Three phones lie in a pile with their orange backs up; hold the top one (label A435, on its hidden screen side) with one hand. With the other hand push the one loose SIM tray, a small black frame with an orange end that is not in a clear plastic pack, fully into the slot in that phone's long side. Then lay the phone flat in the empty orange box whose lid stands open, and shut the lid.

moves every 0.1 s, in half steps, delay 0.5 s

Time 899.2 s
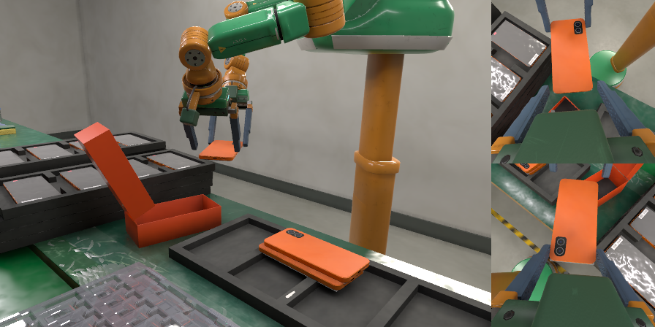C516 R491551472494581442401502513074e495469546 L487545439509582557599499486080e530480404

L503508519501500502500
L505510518
L503514512
L502518506
L502516503
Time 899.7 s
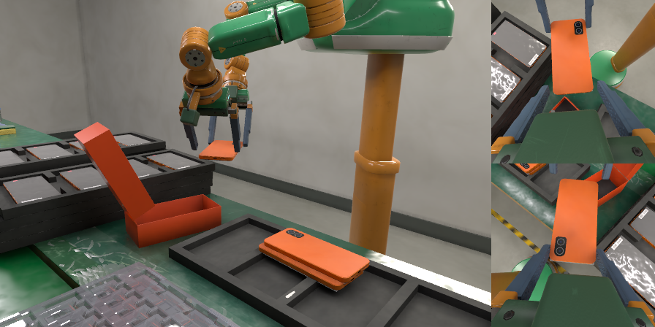C516 R491551472494581442401502513074e495469546 L487545440508582557599499486080e530480404

L504512502
L503506501
hold
hold
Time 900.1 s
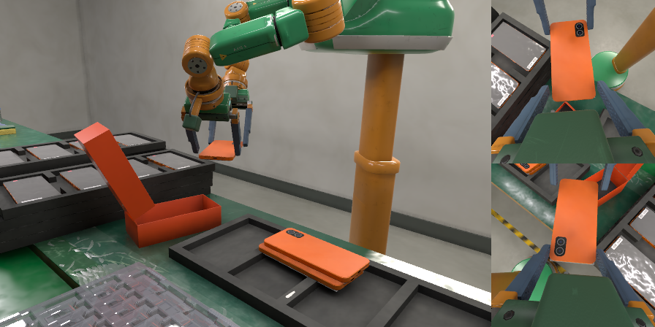C516 R491551472494581442401502513074e495469546 L487548442508582557599500486080e530482405

L502498503498500501460
L502498503500500500460
L503500501500500500460
L501498502500500500490
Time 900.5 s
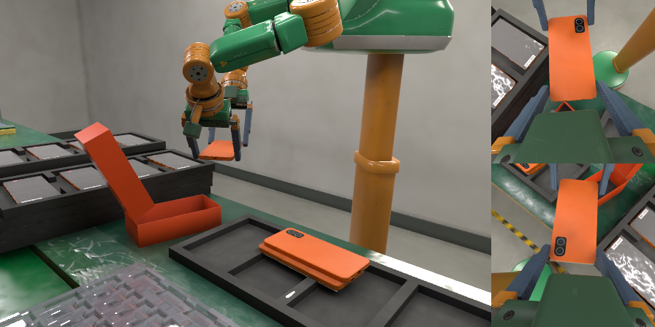C516 R491551472494581442401502513074e495470546 L487551442508582557599500486080e530483406

L503498501500500500490
L504498502500500500490
hold
hold
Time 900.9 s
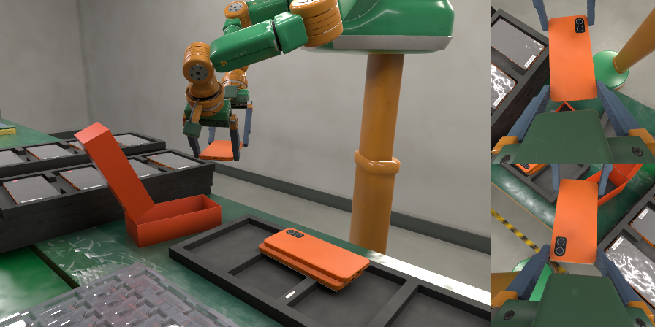C516 R491551472494581442401502513074e495469546 L487551443508582557599500486075e530483406

hold
hold
R501500502500500500510
hold
hold
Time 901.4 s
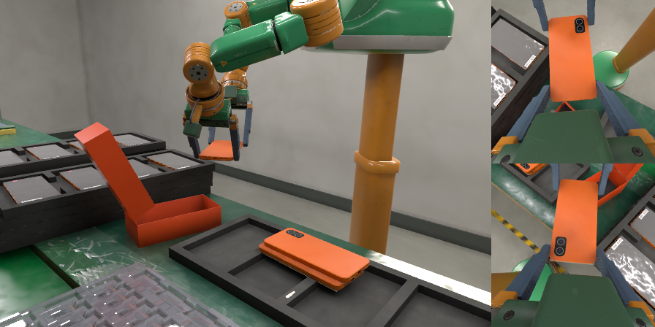C516 R491551472494581441401502513074e495470546 L487551442508582557599500486075e530483406

hold
R504494507
R506484513 L501498502
R506474523 L501498502500494500500
R505464533 L501496502500488500500
R505462543 L501496502500480500500
